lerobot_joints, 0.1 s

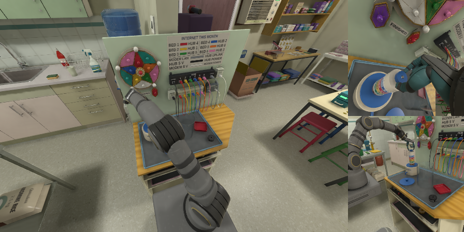R joints -32 38 -19 70 -25 55 70, 615 116 262, 3 0 -100, 78 -63 3, 21, tips 13 16 104, 13 63 105, 5 36 62. Torso joints 569. Base. Head -18 44. Camera 17 134 765, 68 -22 -69, -31 -95 0
{"j1.pos": -32.3, "j2.pos": 37.7, "j3.pos": -18.7, "j4.pos": 69.5, "j5.pos": -25.2, "j6.pos": 54.5, "j7.pos": 70.0, "grip.pos": 26, "thumb_x.pos": 13.0, "thumb_y.pos": 16.5, "thumb_z.pos": 104.3, "index_x.pos": 12.9, "index_y.pos": 63.1, "index_z.pos": 105.3, "middle_x.pos": 4.9, "middle_y.pos": 36.2, "middle_z.pos": 61.8, "t1.pos": 569.0, "forward.pos": 0.0, "left.pos": 0.0, "turn_left.pos": 0.0, "pan.pos": -18.0, "tilt.pos": 44.0}

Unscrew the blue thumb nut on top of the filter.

{"j1.pos": -32.2, "j2.pos": 48.4, "j3.pos": -21.0, "j4.pos": 52.7, "j5.pos": -21.2, "j6.pos": 72.7, "j7.pos": 81.5, "grip.pos": 19, "thumb_x.pos": 13.0, "thumb_y.pos": 20.5, "thumb_z.pos": 104.4, "index_x.pos": 13.0, "index_y.pos": 58.1, "index_z.pos": 105.3, "middle_x.pos": 4.9, "middle_y.pos": 36.2, "middle_z.pos": 61.9, "t1.pos": 569.0, "forward.pos": -0.1, "left.pos": 0.1, "turn_left.pos": 0.0, "pan.pos": -17.9, "tilt.pos": 44.0}
